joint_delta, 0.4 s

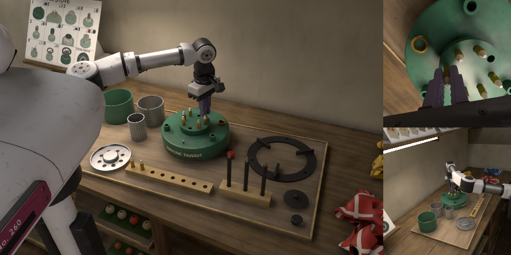R joints -17 101 90 80 79 93 58, 783 -230 126, -1 1 -100, -86 50 1, 10. Torso joints 560. Base. Camera -163 -446 779, 77 22 -60, 23 -97 -5

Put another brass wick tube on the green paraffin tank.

R499488510506510487497490 B500500500
